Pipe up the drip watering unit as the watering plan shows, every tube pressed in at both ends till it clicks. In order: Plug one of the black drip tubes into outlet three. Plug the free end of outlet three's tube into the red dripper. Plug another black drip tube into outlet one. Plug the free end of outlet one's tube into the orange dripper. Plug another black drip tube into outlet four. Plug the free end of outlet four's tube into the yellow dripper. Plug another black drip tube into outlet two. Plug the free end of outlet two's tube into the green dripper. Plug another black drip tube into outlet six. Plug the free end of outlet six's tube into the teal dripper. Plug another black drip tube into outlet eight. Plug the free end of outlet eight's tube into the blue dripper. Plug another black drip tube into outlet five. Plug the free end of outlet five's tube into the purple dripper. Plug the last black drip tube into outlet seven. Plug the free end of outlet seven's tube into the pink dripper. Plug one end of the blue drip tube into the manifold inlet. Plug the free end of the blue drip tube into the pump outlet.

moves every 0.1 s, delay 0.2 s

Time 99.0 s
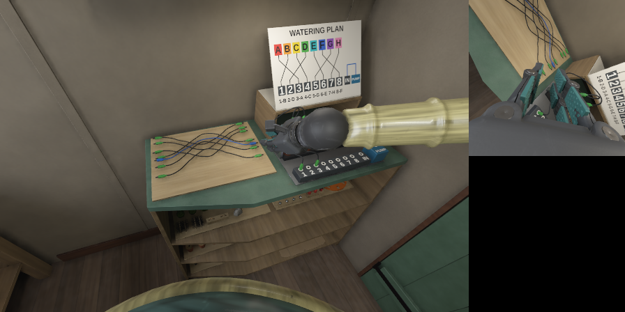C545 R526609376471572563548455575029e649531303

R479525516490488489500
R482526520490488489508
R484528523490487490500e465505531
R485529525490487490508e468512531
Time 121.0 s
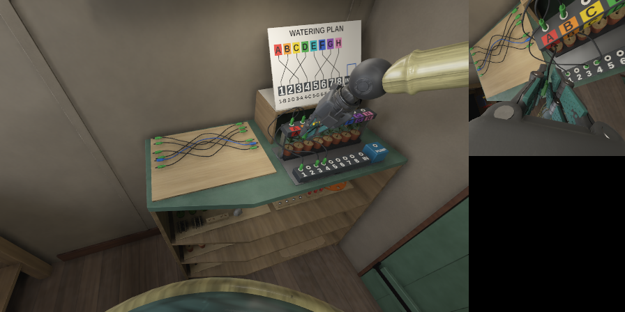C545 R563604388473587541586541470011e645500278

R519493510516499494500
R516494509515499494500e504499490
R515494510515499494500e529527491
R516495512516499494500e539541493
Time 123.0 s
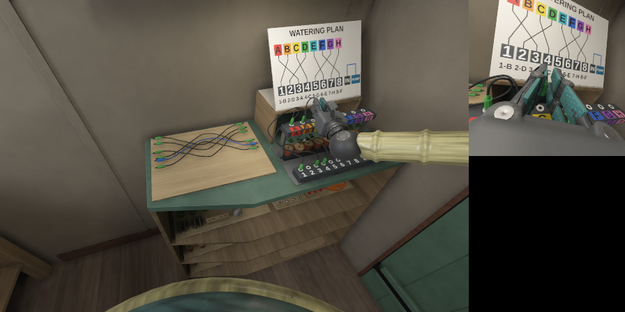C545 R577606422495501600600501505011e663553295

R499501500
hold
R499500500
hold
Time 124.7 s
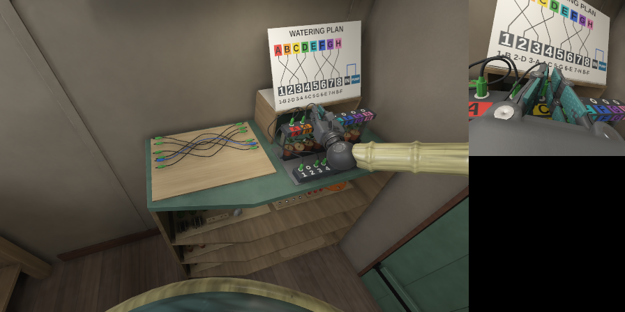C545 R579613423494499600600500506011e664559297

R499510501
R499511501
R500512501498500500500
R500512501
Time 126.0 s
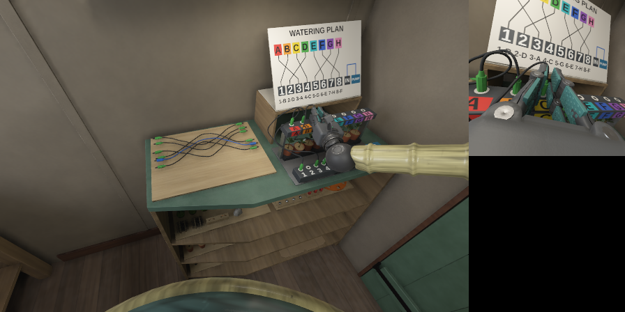C545 R579615422495500600600500505011e663559297

R498499499
hold
hold
hold
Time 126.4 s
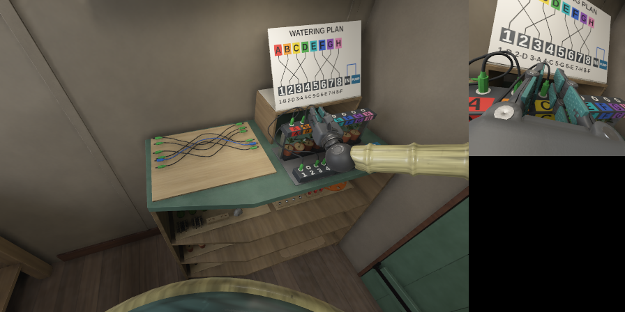C545 R578614422495500600600500505021e664559297

R500498485497502497500
R499495469494504493500
R495489462491505489500e500468488
R491485462489505487500e494459491
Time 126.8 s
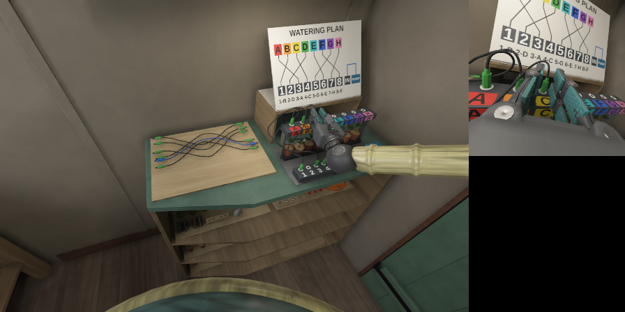C545 R578613414499506600600493502021e664556294

R488482466488505486500e490455494
R487481468488505486500e485454497
R486482470488505486500
R483484471487504486500
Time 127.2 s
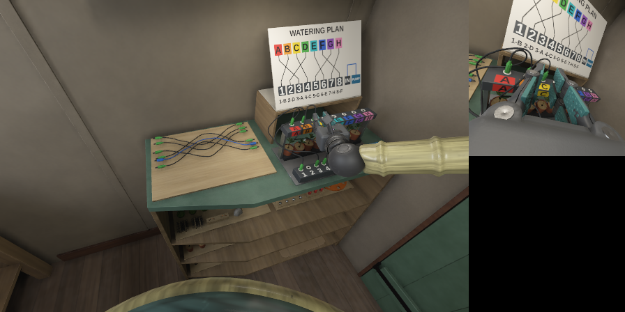C545 R574606400507520598597475498021e661537290

R478487474487503486500
R473491476487502485500
R468497479487501485500
R463501482486500486500
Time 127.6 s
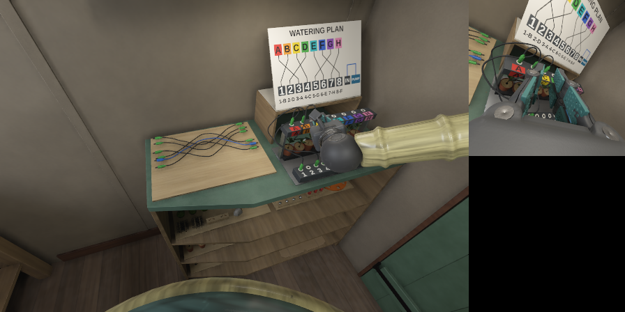C545 R566601389516534592589455501021e649518293

R458505484486499487500
R455508486486499487500
R453510487486498487500
R453511488486497487500
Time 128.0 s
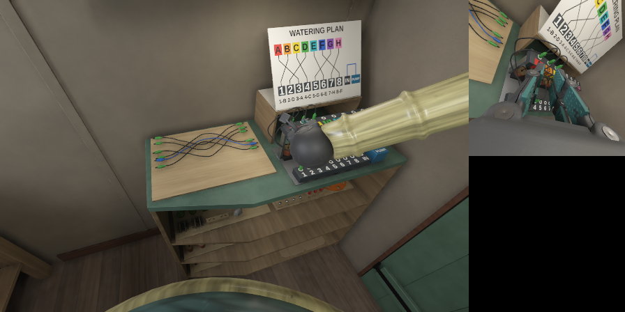C545 R549603381524548584579439512021e627503304

R454512491486497487500
R456512494486496488504
R459513502486494490500
R464515510486492492508
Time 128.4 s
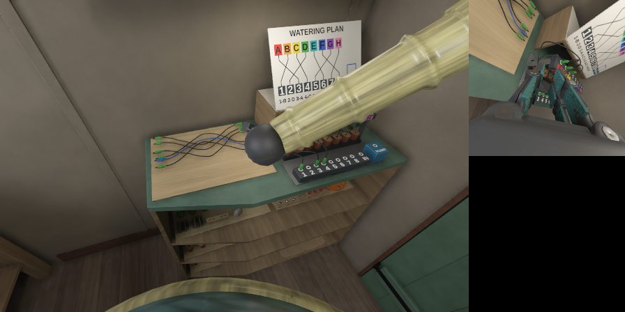C545 R529608377530559575564429530021e601495315

R470516520486490493500
R475517527486488494505
R479518533487487496500
R483518536487487498505
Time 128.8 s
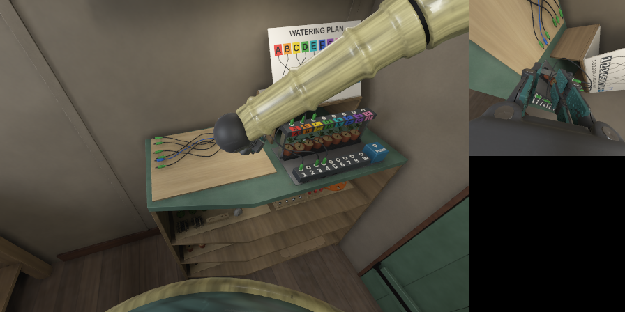C545 R515615385528570565550431553034e588498323

R485517538487487499500
R485517538488486498505
R485517537488486498500
R485517537487487498504
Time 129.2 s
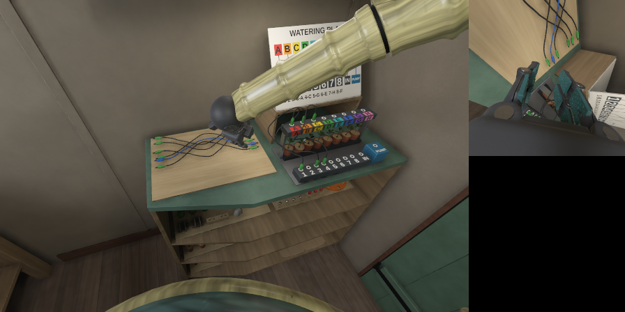C545 R507624403519583553533444576045e586507330

R486517538487487498500
R486518538488486498505
R486518538488486499500
R486517537488487498505
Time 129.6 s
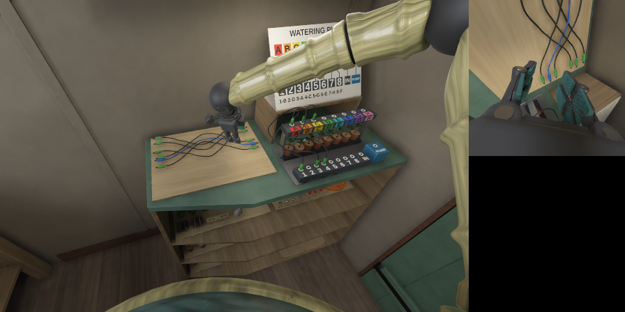C545 R501631418513591540517458589055e583520339

R487517538488487498500
R488518538488487499504
R494518538488487499500
R501518536489487500500
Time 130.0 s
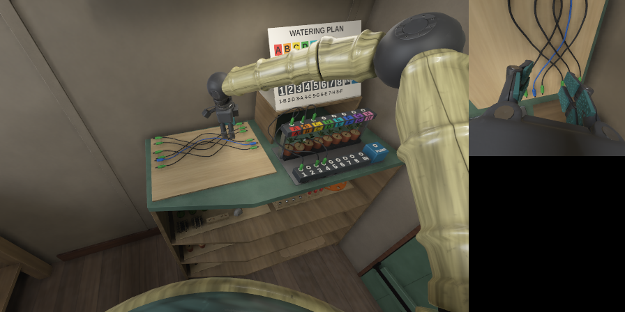C545 R494639436509597522495479598064e575539348

R512517531489487502500
R522515527490488503500
R526512522492490504500
R524509515493492503500
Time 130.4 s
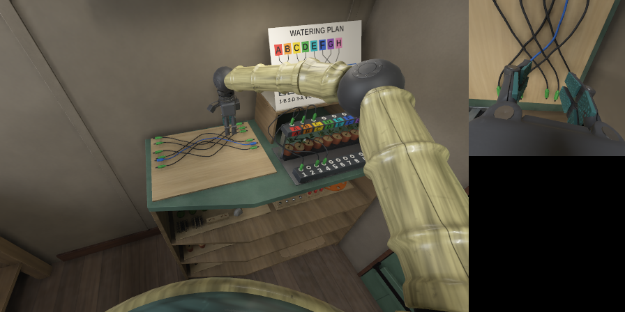C545 R500646450503600506476495597064e570558354

R517505509496494502500
R509503505498497501500
R504501503499499500500
R502501501
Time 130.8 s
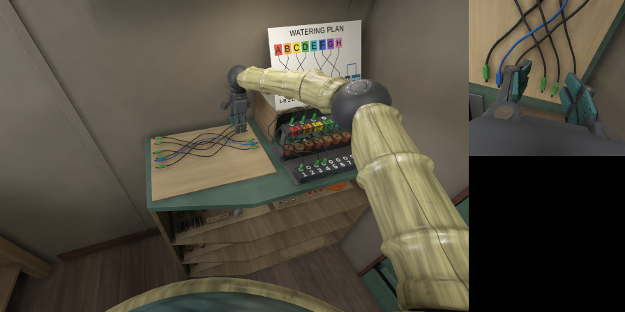C545 R506648453500600500469500595064e570565355

hold
hold
R500499500
hold
R500500500500499501473
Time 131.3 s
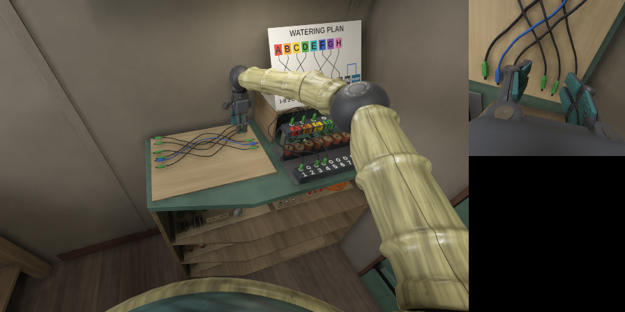C545 R507648454500600499469501595064e570566355

R501504499500496503500
R502508499499494504460
R503511499498493505466
R502512499499494504500
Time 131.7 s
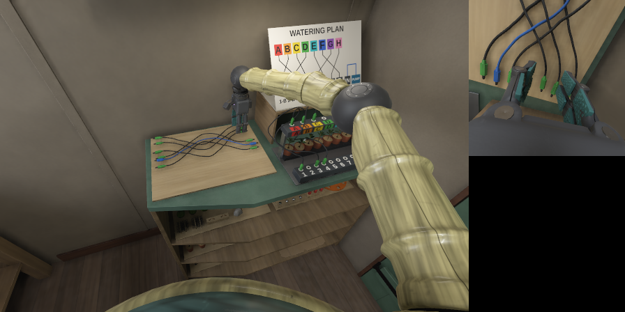C545 R507651454496600498463500593017e572568355

R501511499500497502500
R500508499500499501500
R500505500
hold
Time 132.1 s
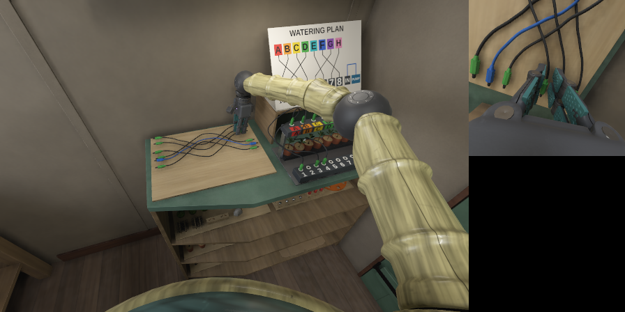C545 R508655453493600497459500591016e574571355

R500501500
R500501500500500500484
hold
hold
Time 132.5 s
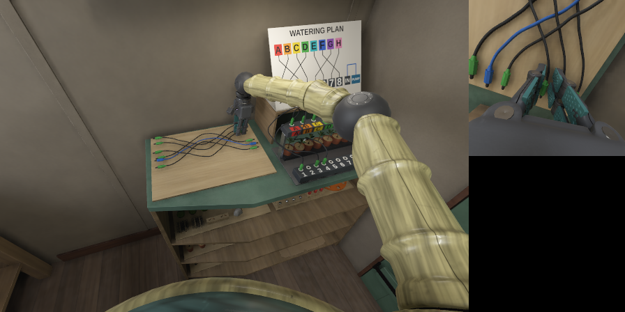C545 R508655453493600497459500591013e574572355

hold
hold
hold
R495486498502503502500
R490470496504507504500
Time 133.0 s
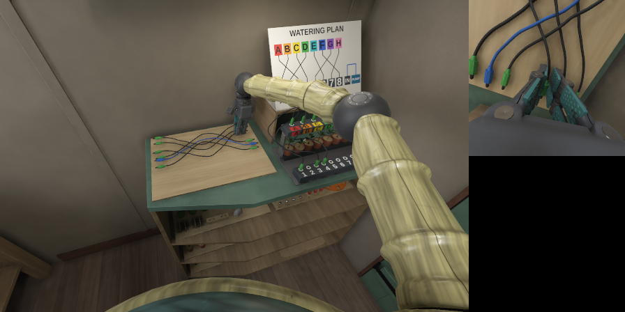C545 R508655453493600497459500591011e574572355

R488457490506510506500
R488454485507513508500
R488454483507514510500
R488456482506513511500
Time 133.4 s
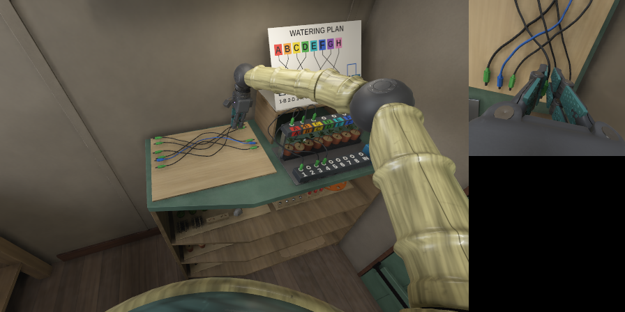C545 R503637448484598510476486596011e584559352

R488457481506513511500e530468484
R489457481506513511500e528468483
R489457480506513511500e525468482
R489458481507514511500
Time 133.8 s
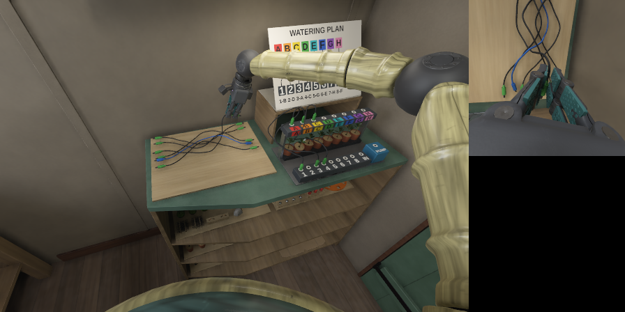C545 R497618440471593524499475597011e597545345

R489458481507514511500
R488458481506513511500
R488457480506512511500
R489457480506512512500
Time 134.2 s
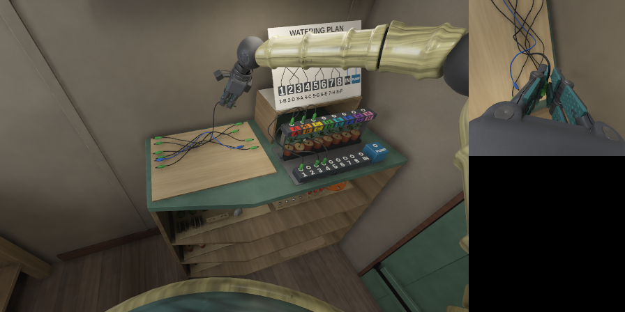C545 R493602433464585538520467592011e605530336

R489456479506512513500
R489456479505512513500
R489457479505510514500
R489458480504509515500
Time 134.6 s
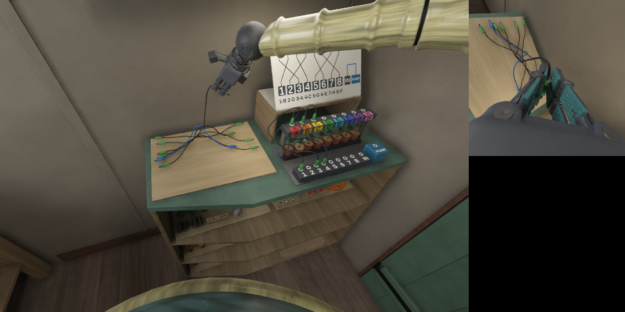C545 R488583423458574553543465583011e609515326

R490458480504509516500
R491458480504509516500e510483481
R490459479504508516500e512491485
R490459480504508516500e514498490
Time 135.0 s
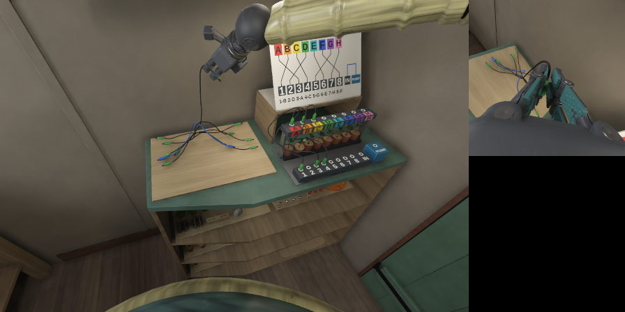C545 R483562413450557565564474573011e612504317

R491460481504508516500e515504494
R491460480504508516500e514509498
R491460480504508516500
R491462481504508515500
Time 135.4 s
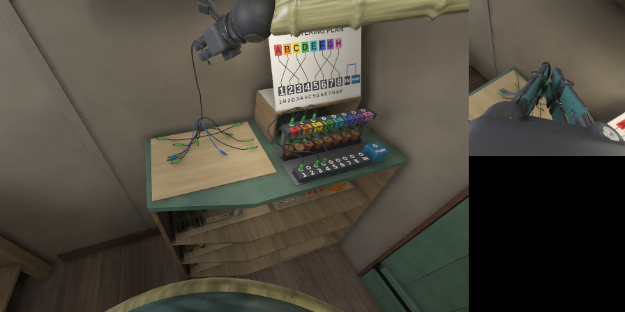C545 R480547405447543573575485564011e618505313

R492468484504506513500
R494474488503505510500
R496482492502504507500
R497490495501502504500
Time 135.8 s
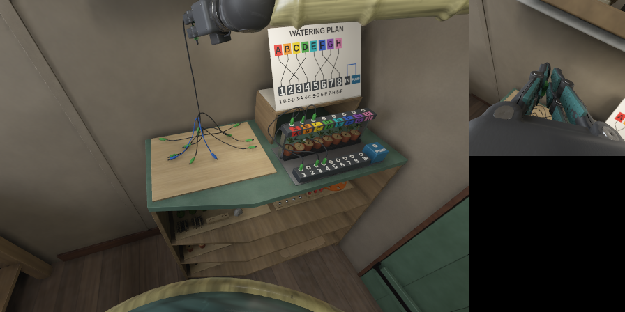C545 R476533398447529580583497556011e621508314

R498496498
R499498499500500501500
hold
hold
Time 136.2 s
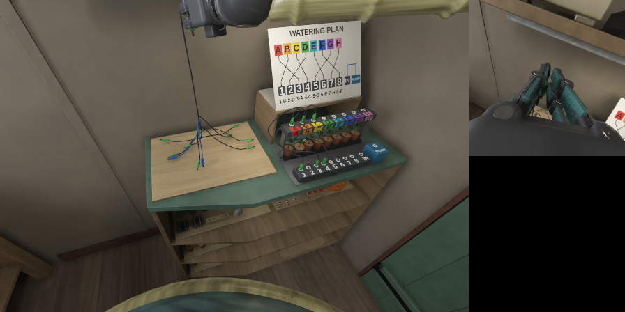C545 R476530397448526581584500554011e620508314

hold
hold
hold
hold
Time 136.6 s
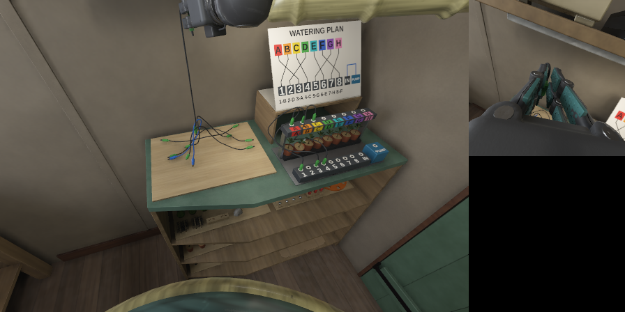C545 R476530397448526581584500554011e620508314

hold
hold
hold
hold
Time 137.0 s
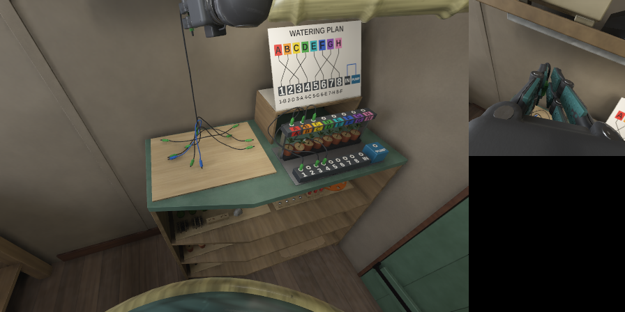C545 R476530397448526581584500554011e620508314

hold
hold
hold
hold
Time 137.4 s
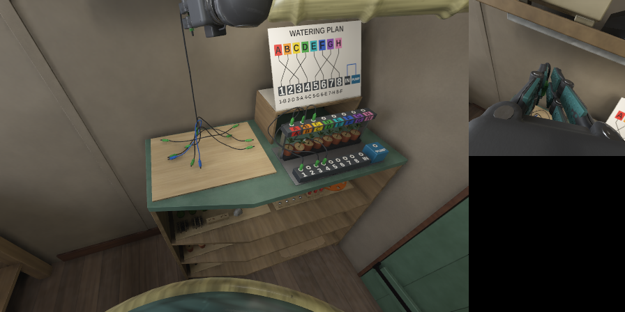C545 R476530397448526581584500554011e620508314

hold
hold
hold
hold
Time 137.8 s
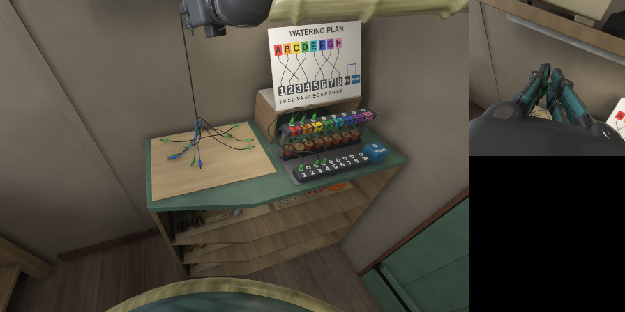C545 R476530397448526581584500554011e620508314

hold
R501489494
R504478487
R505470482
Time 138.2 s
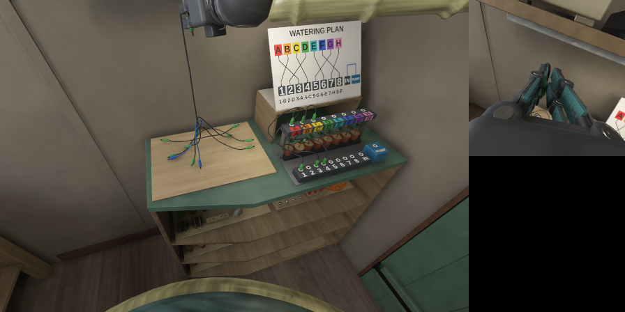C545 R476528396448526581584500554011e621507313

R505468481
R505472484
R504479488
R502486492
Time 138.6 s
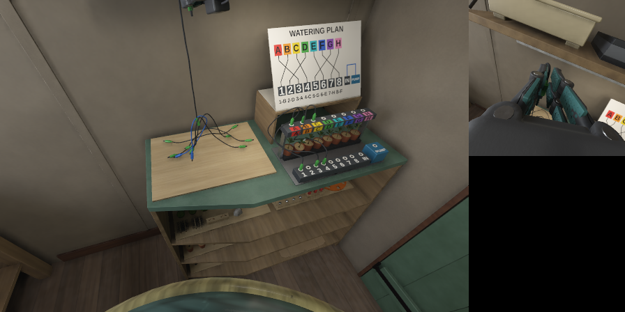C545 R478516389448526581584500554011e623500305

R501491496
hold
R499499499
hold
